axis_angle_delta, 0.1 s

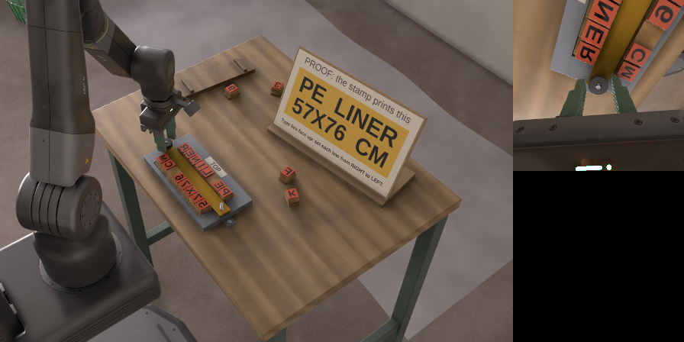R 364 167 46, 0 1 -100, -87 -49 0, 35. Base. Camera -72 -790 1114, 39 53 -75, 81 -59 0

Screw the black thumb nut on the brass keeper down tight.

position: 0.0 0.0 0.0; rotation: 0.00 0.00 1.00 29.0
base: 0.0 0.0 0.0
